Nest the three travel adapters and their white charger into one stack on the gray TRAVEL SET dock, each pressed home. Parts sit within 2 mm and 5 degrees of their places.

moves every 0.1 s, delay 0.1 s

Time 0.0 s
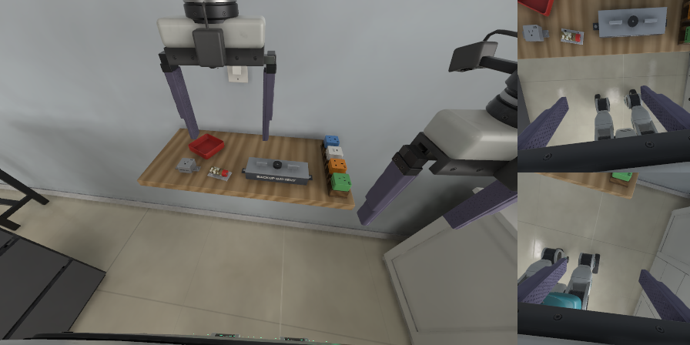C546 R559564285500600500600500497128e618486239 L485550322500600500600500497128e419495290 E502547

hold
B500500497
B501500489
B503500477
B504500466
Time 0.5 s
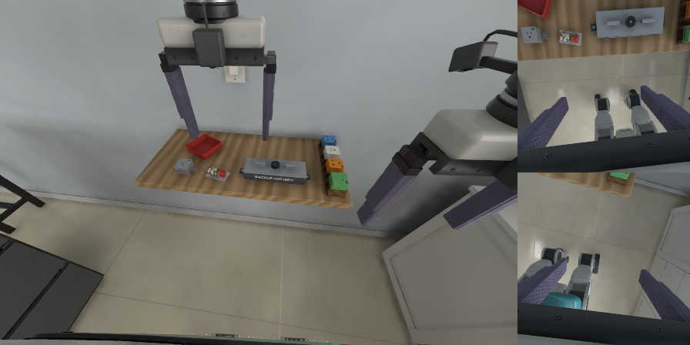C546 R559564285500600500600500497128e618486239 L485550323500600500600500497128e419495290 E502547

R501500500 B505500456
L501500500 B506500446
B507499438
B508499432
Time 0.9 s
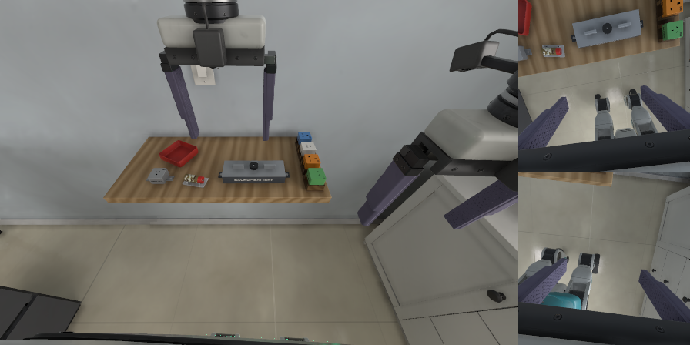C546 R560564285500600500600500497128e618486242 L486550323500600500600500497128e417495287 E502547

L501500500 B508499427
L501500500 B508500424
R501500499 B509500423
B509500423
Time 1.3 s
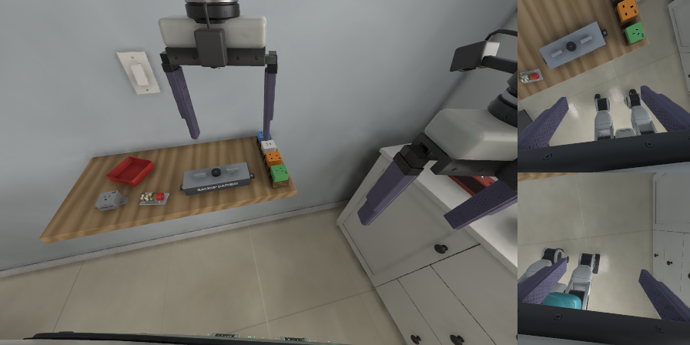C546 R560564285500600500600500497128e618486239 L486550323500600500600500497128e419495290 E502547

B509499424
B508499427
B507499433
R499500500 B506500440
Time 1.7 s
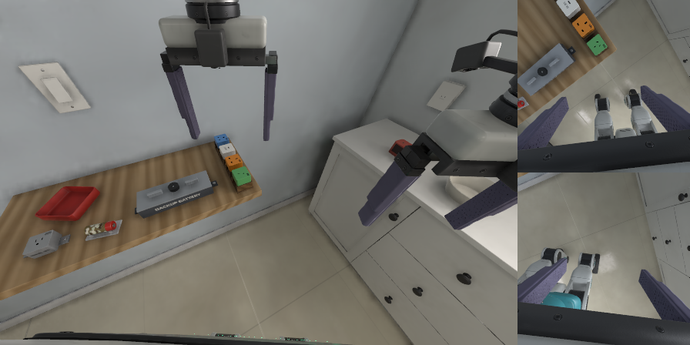C546 R560564285500600500600500497128e618486242 L486550323500600500600500497128e417495287 E502547

B506500448
L499500500 B505500457
L499500500 B504500467
B503500478
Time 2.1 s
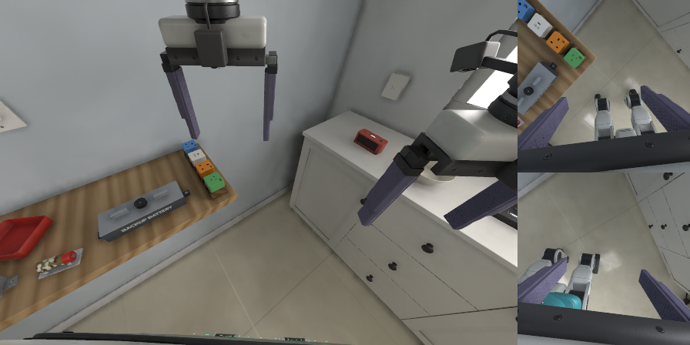C546 R560564285500600500600500497128e618486239 L486550322500600500600500497128e419495290 E502547

R499500500 B501500490
R499500501 L498500500
hold
L500500500
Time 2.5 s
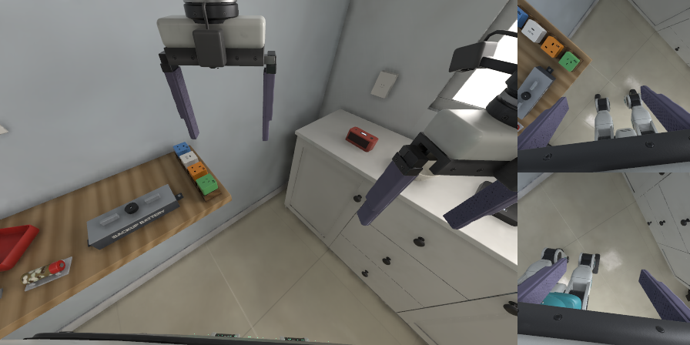C546 R559564285500600500600500497128e618486239 L485550322500600500600500497128e419495290 E502547

hold
hold
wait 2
E511499
E536495
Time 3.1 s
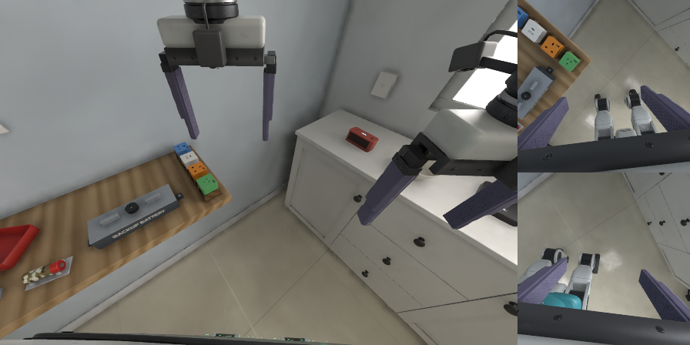C546 R560564285500600500600500497128e618486239 L486550323500600500600500497128e419495290 E502547

E569491
E601487
E624485
E632484
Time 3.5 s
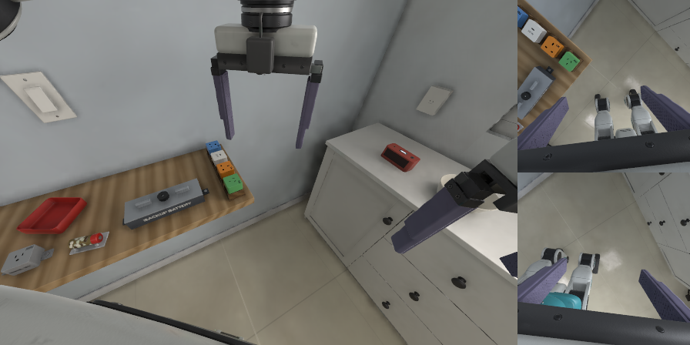C544 R573565265500600500594500467128e615487203 L514551322500600500594500467128e441496311 E520544

E625484
E604487
E570491
hold
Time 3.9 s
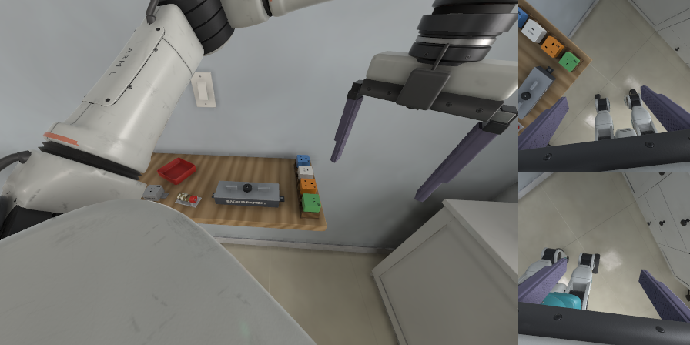C541 R581566227500600500569500427128e590488153 L555552305500600500569500427128e484497329 E547541

hold
hold
hold
hold
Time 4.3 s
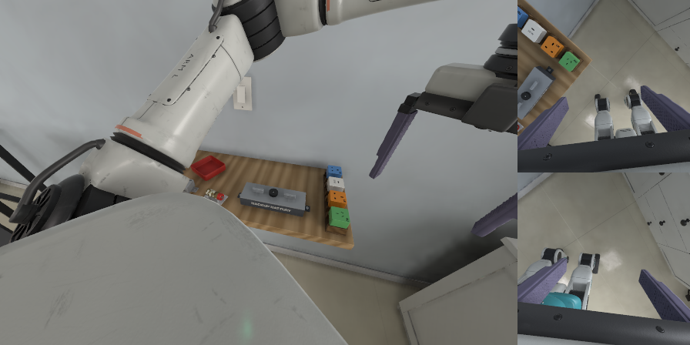C540 R580566216500600500559500419128e579488142 L564552298500600500559500419128e497497330 E555540

hold
L500501501500500500460
L500507508500498499460
L500514516501496499460
L500521523502493498460
L501525527503489497462
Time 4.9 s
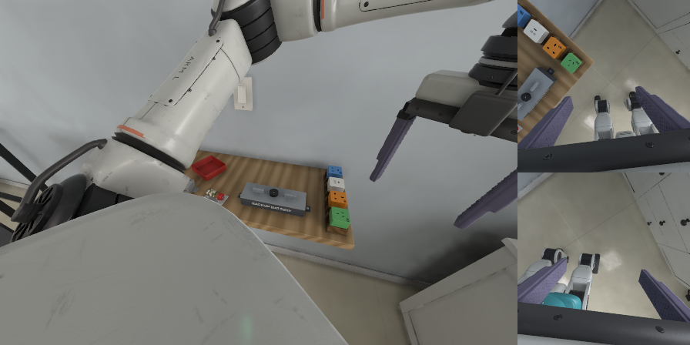C540 R580566216500600500559500419128e579488142 L564555301501600501561500421101e496499332 E555540

L500527529503487496500
L500526530504485496500
L500526530505484496500e489506509
L501526530505484496500e491505507
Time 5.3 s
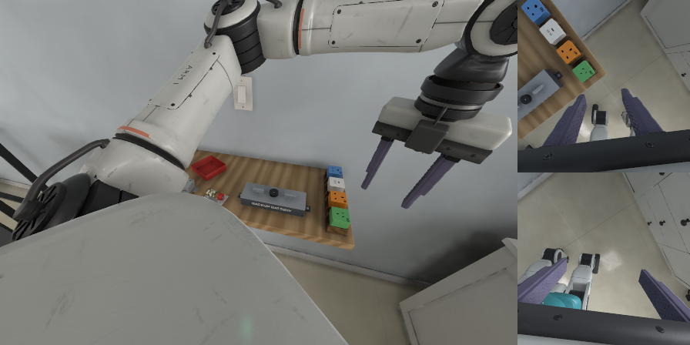C540 R580566216500600500559500419128e579488142 L564568315506600507577500437063e490504339 E555540

L501526530505484496500
L500527530505484497500
L499526530505485498500
L499526530506485498500
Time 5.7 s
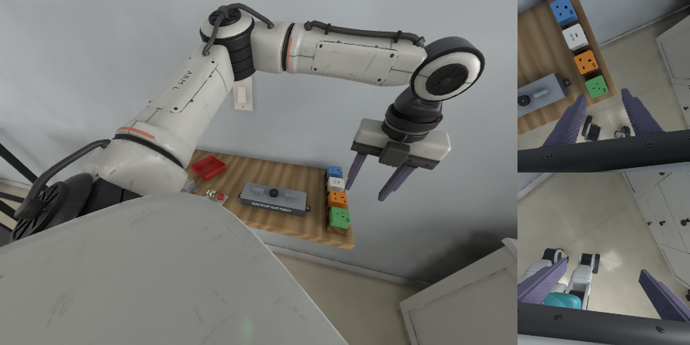C540 R580566216500600500559500419128e579488142 L564580328508598516590500457063e487508342 E555540

L500527529505487498500
L500527528504490498500
L499526526503494499500e499509504
L499524522502497499500
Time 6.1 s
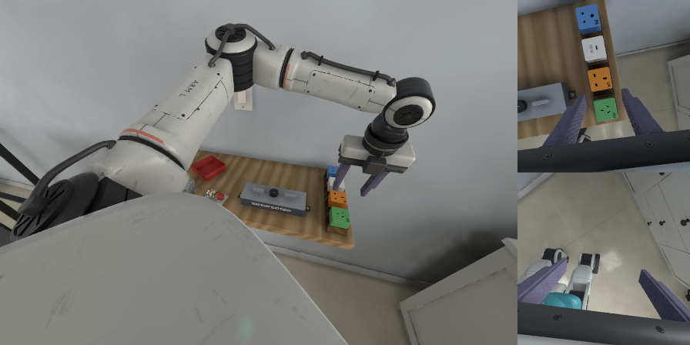C540 R580566216500600500559500419128e579488142 L563590340507597523596500473063e488512343 E555540

L500517516
L500511509500499500500
L500505504
hold
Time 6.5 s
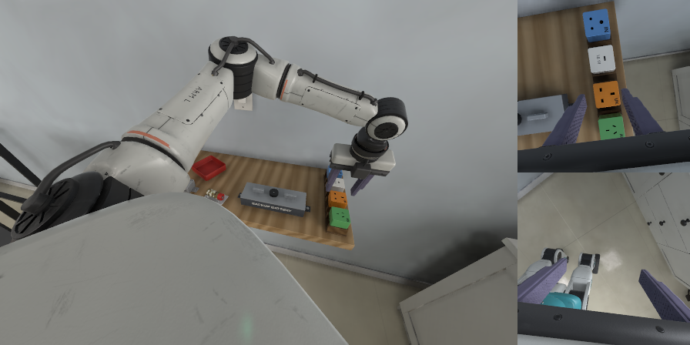C540 R580566216500600500559500419128e579488142 L563598347506597525597500476063e487515345 E555540

L500500500
hold
L501501500
L503508501500501500500
L504515501
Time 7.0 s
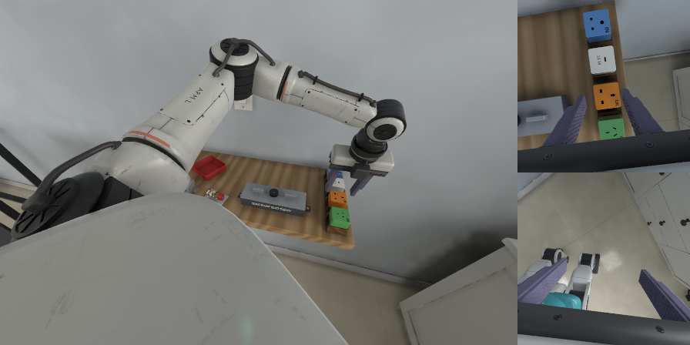C540 R580566216500600500559500419128e579488142 L563599347506597525597500476063e487516345 E555540

L504521501
L503523500
L501519500
L499513501
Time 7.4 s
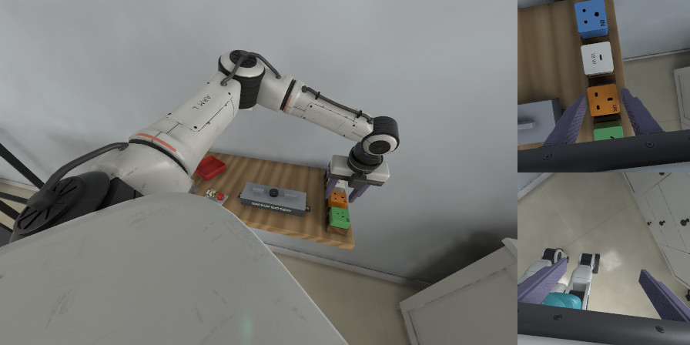C540 R580566216500600500559500419128e579488142 L565609347506597525597500475063e490521345 E555540

L500506501e501499499
hold
hold
L500500500500500500477
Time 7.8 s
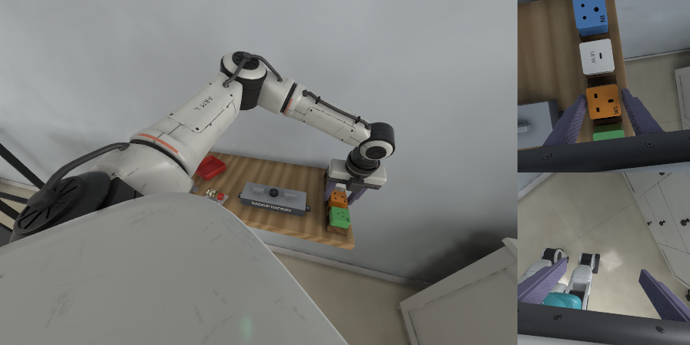C540 R580566216500600500559500419128e579488142 L565610348506597525597500475063e491520345 E555540

L500500500
hold
hold
hold
hold
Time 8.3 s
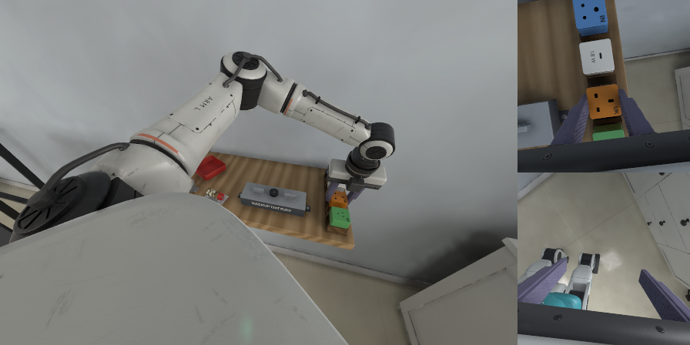C540 R580566216500600500559500419128e579488142 L565610348506597525597500475049e491520345 E555540

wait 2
L500490500
L499478500
L495467501
L488463502
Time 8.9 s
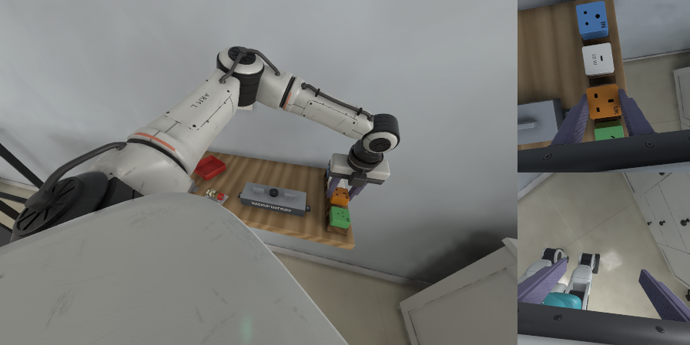C540 R580566216500600500559500419128e579488142 L564604348507597525597500475049e490519345 E555540

L473469505500497500500
L458480508500493500500e462489508
L449491510500488501500e458494508
L447497510499484501500e458500507
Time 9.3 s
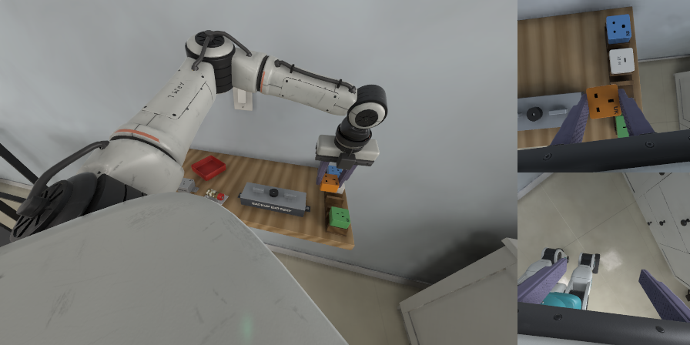C540 R580566217500600500559500419128e579488142 L548593351505596526599499485049e472513348 E555540

L446501510499481501500e458505505
L446501510500479501500e458506503
L446501510500479501500e457512502
L446501510500479501500e455522502
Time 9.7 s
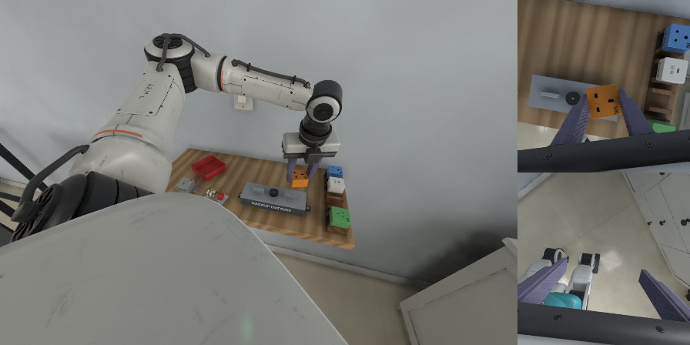C540 R580566216500600500559500419128e579488142 L524592355497597526599499514049e453516349 E555540

L445502510500479501500
L446502510500479501500
L446501510500479501500
L446501510500479501500
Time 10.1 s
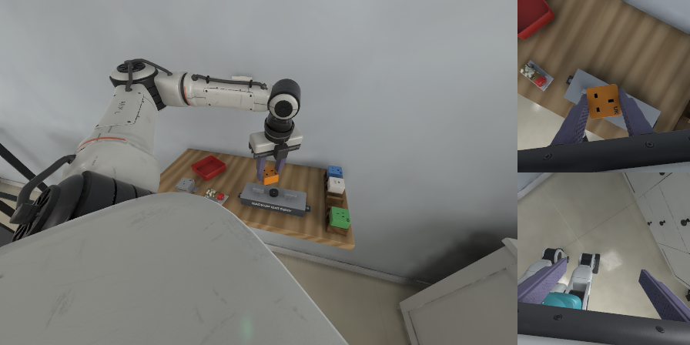C540 R580566216500600500559500419128e579488142 L504593358490597523591499541049e438525348 E555540

L446501510500480501500
L446501510500480501500
L447501509500479501500
L447501509500479501500
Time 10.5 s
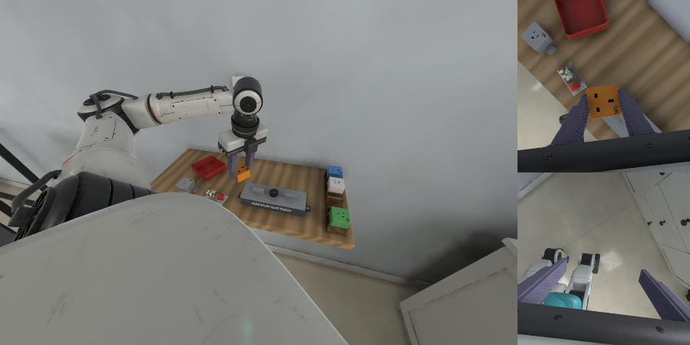C540 R580566216500600500559500419128e579488142 L480594362484597519575500567049e419538341 E555540

L446501510500479501500e471521475
L446501510500479501500e473512474
L446501509500479502500e474504474
L447502509501480501500e476498473
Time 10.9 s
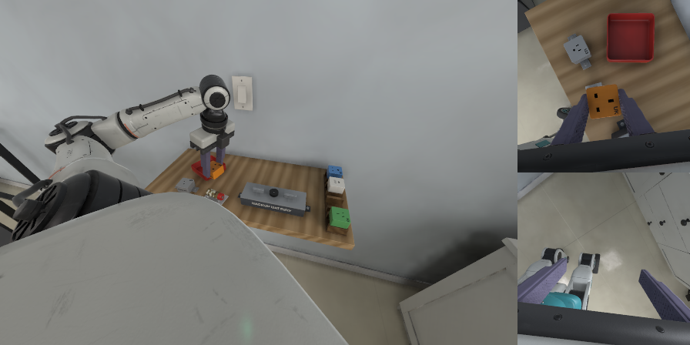C540 R580566216500600500559500419128e579489142 L457594365479597512550500587049e406548329 E555540

L447505509501483501500e477493472
L449507509500486501500e479489473
L458511508500490501500e484486478
L470513506501495501500e489483484
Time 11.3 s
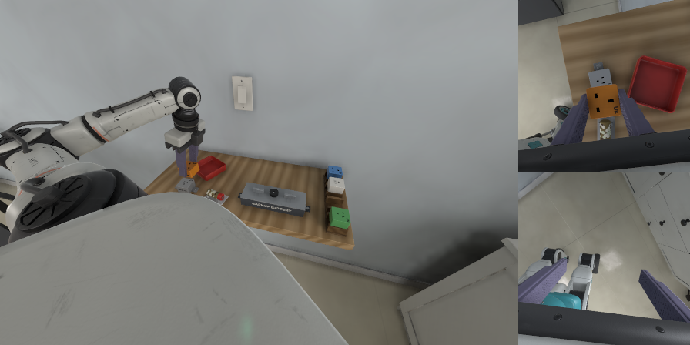C540 R580566216500600500559500419128e579488142 L434597369476597506527501596049e396546317 E555540

L483513504501498501500e493485490
L492510502e496491494
L498506501
hold
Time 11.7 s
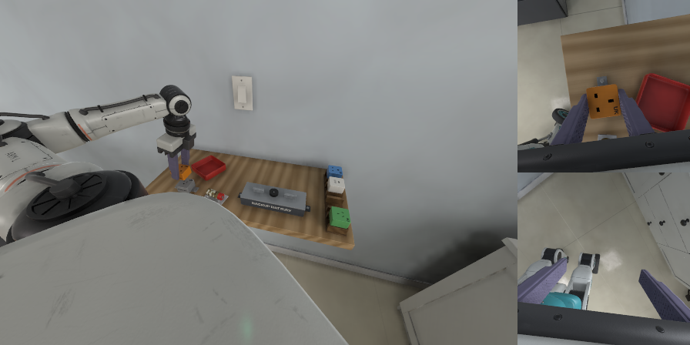C540 R580566216500600500559500419128e579488142 L428602370474596506525500597049e393540312 E555540

hold
hold
L500503499
L500507498
L500509499
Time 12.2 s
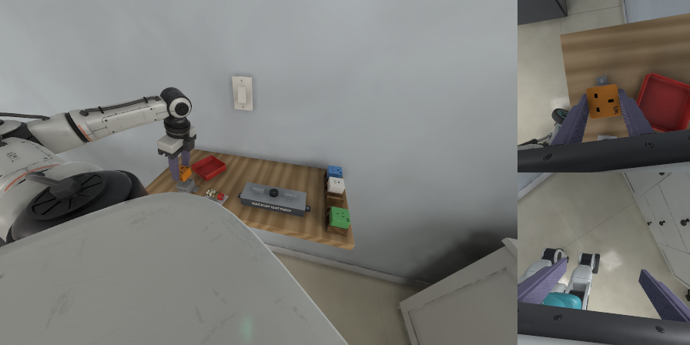C540 R580566216500600500559500419128e579488142 L428603370474596506524500597049e393540312 E555540

L500509500500499499500
L500510500
L500511499500500500500
L500512500
